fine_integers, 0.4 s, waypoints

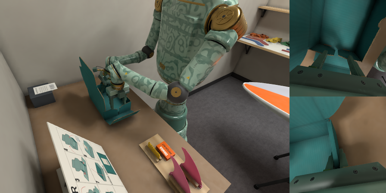R 486 -165 803, 46 10 -88, 21 -98 0, 11. L 427 60 862, 1 0 -100, -97 -24 -1, 64. Base. Camera 585 665 1422, -36 -69 -62, -91 40 8
48625,-16544,80328,-29802,-3225,-7472,1100,42735,5960,86167,-24724,19353,-112,6443,0,0,0

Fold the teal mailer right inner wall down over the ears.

48692,-16293,80070,-29620,-3361,-7920,805,42599,6000,85725,-24726,19369,-100,6480,-4,5,-1
